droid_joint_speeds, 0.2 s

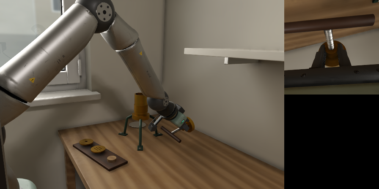R joints 84 41 6 102 -8 -13 17, 181 -679 79, 21 -74 -64, 97 10 21, 24. Torso joints 531. Base. Camera -499 -80 411, 84 -49 -22, -50 -86 2

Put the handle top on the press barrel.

[0.59, -0.17, 0.62, 0.22, 0.14, 0.04, 0.59, 1.00, 0.000, 0.000, 0.000, 0.00]
